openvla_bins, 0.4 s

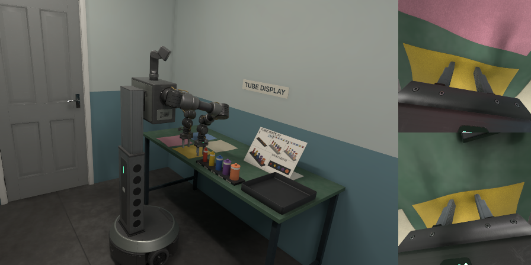R 11 175 2220, -7 95 30, -79 13 -60, 46. L -115 117 2376, -7 95 30, 79 -13 60, 45. Base. Camera 1636, 7 -95 -30

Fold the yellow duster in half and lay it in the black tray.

128 127 129 127 128 128 67 128 128 128 128 129 128 61 128 128 128
